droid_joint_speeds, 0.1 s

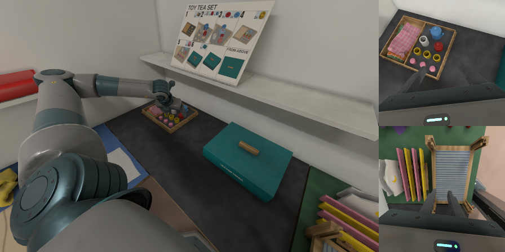R joints 100 79 -86 135 -78 97 -21, 393 -388 981, 0 3 -100, -98 21 0, 37. L joints 114 80 -123 124 -121 69 75, 562 507 907, 48 19 -86, 41 -91 2, 106. Torso joints 645. Base. Head 38 42. Camera 119 52 1377, 58 46 -67, 62 -79 0

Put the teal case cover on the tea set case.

[0.00, 0.00, 0.00, 0.00, 0.00, 0.00, 0.00, 0.71, -0.23, -0.32, 0.11, 0.26, -0.32, -0.11, 0.29, 0.13, 0.000, 0.000, 0.000, 0.00, 0.00, 0.00]
